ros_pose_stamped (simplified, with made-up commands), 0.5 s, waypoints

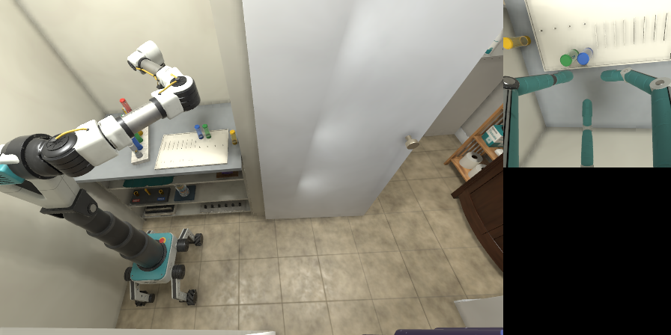R 582 -353 255, 0 -16 -99, 60 79 -12, 45, tips 0 -29 199, 25 14 199, -25 15 199. Base. Camera -407 -776 998, 59 7 -81, -2 -100 -9
pose: {position: {x: 0.5819, y: -0.3526, z: 0.2550}, orientation: {x: 0.314, y: 0.946, z: -0.074, w: 0.025}}
gripper: {position: 0.0454}
thumb: {thumb_x: 0.0000, thumb_y: -0.0293, thumb_z: 0.1991}
index: {index_x: 0.0250, index_y: 0.0145, index_z: 0.1993}
middle: {middle_x: -0.0251, middle_y: 0.0147, middle_z: 0.1994}
base: {forward: 0.0000, left: 0.0000, turn_left: 0.000}

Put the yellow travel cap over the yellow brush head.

pose: {position: {x: 0.5265, y: -0.5496, z: 0.1702}, orientation: {x: 0.490, y: 0.863, z: -0.107, w: 0.059}}
gripper: {position: 0.0455}
thumb: {thumb_x: 0.0000, thumb_y: -0.0293, thumb_z: 0.1990}
index: {index_x: 0.0251, index_y: 0.0144, index_z: 0.1992}
middle: {middle_x: -0.0252, middle_y: 0.0147, middle_z: 0.1993}
base: {forward: -0.0001, left: 0.0000, turn_left: 0.000}
